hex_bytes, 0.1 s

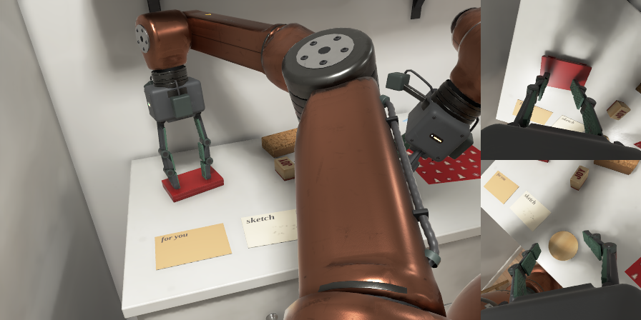R 186 370 531, -48 85 22, 41 0 91, 102. L -133 383 654, 5 99 -10, 90 0 43, 55. Camera 1282, -4 48 87, 100 8 0

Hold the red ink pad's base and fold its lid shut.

7D67FA84580080080042D7777A77898068148819AE
